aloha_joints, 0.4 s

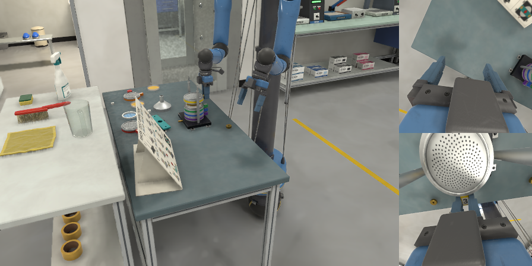R joints -26 5 102 0 -106 53, 427 -49 137, 0 0 -100, -45 -89 0, 17. L joints 17 9 109 11 -94 -22, 548 318 225, 43 -6 -90, -14 -99 0, 93. Torso joints 779. Base. Camera 1663 1077 822, -63 -61 -48, -68 73 -2
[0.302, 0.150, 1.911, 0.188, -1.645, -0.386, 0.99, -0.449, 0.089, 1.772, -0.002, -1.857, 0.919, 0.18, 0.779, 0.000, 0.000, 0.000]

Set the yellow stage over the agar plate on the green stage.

[0.302, 0.150, 1.912, 0.188, -1.645, -0.386, 0.99, -0.449, 0.081, 1.718, -0.002, -1.795, 0.928, 0.00, 0.779, 0.000, 0.000, 0.000]
